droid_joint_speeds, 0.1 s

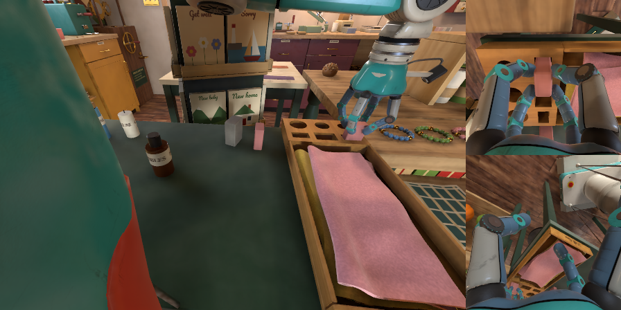R joints 89 59 -81 125 95 -79 -41, 360 -172 169, 0 2 -100, -57 82 1, 44, tips 0 -29 123, 96 0 109, 0 28 123, -95 0 110. L joints 71 34 -66 71 -103 85 -41, 550 172 64, 1 -1 -100, 2 -100 1, 26, tips 0 20 123, 20 0 123, 0 -20 123, -20 0 123. Torso joints 447. Base. Head 52 38. Camera 130 68 252, 48 62 -62, 79 -61 0

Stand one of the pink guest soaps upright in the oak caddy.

[0.00, 0.00, 0.00, 0.00, 0.00, 0.00, 0.00, 0.65, 0.000, 0.000, 0.000, 0.000, 0.000, 0.000, 0.000, 0.000, 0.000, 0.000, 0.000, 0.000, -0.04, 0.00, -0.02, 0.00, -0.02, -0.04, -0.01, 0.91, 0.000, 0.000, 0.000, 0.000, 0.000, 0.000, 0.000, 0.000, 0.000, 0.000, 0.000, 0.000, 0.000, 0.000, 0.000, 0.00, 0.00, 0.00]
